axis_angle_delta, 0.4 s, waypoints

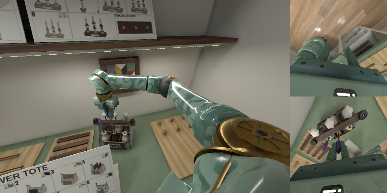R 523 -210 1072, 1 0 -100, -88 -47 -1, 14. L 343 558 1014, 0 1 -100, 100 6 0, 48. Base. Head -45 34. Camera 106 -62 1465, 59 -59 -56, -71 -71 0

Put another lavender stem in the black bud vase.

right position: -0.1 0.0 -3.6; gripper: 0.9
left position: 0.0 0.0 0.0
base: 0.0 0.0 0.0
head: 0.1 0.0
